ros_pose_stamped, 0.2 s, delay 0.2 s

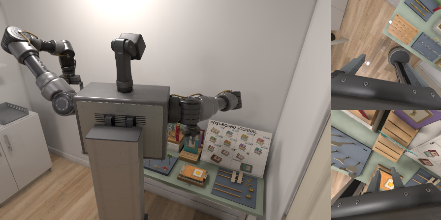R 445 -312 974, 0 0 -100, 41 -91 0, 29. L 425 436 1292, 0 0 -100, 0 -100 0, 110. Base. Camera -719 -216 1797, 89 6 -45, 8 -100 3
right_pose: {position: {x: 0.4454, y: -0.3117, z: 0.9739}, orientation: {x: -0.977, y: -0.211, z: 0.002, w: 0.000}}
right_gripper: {position: 0.0291}
left_pose: {position: {x: 0.4249, y: 0.4361, z: 1.2916}, orientation: {x: -1.000, y: 0.000, z: 0.000, w: 0.000}}
left_gripper: {position: 0.1100}
base: {forward: 0.0000, left: 0.0000, turn_left: 0.000}

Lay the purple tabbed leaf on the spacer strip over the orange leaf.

right_pose: {position: {x: 0.5331, y: -0.3389, z: 0.9940}, orientation: {x: -0.903, y: -0.430, z: 0.001, w: 0.000}}
right_gripper: {position: 0.0143}
left_pose: {position: {x: 0.4248, y: 0.4359, z: 1.2918}, orientation: {x: -1.000, y: 0.000, z: 0.000, w: 0.000}}
base: {forward: -0.0001, left: 0.0000, turn_left: 0.000}
